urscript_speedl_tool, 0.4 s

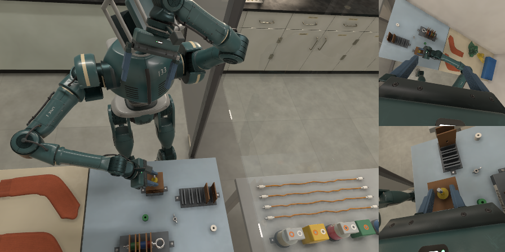R -24 1017 394, 64 76 9, 12 1 -99, 38. L -54 499 471, -20 83 -52, -93 -33 -18, 110. Base. Camera 1153, 10 83 55, 99 -12 0

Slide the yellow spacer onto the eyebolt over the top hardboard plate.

speedl(in_tool([0.006, 0.000, -0.004, 0.00, 0.00, 0.00]), a=5) # right
rq_move(154) # right
speedl(in_tool([0.000, 0.000, 0.000, 0.00, 0.00, 0.00]), a=5) # left
rq_move(0) # left
set_base([0.000, 0.000, 0.000])
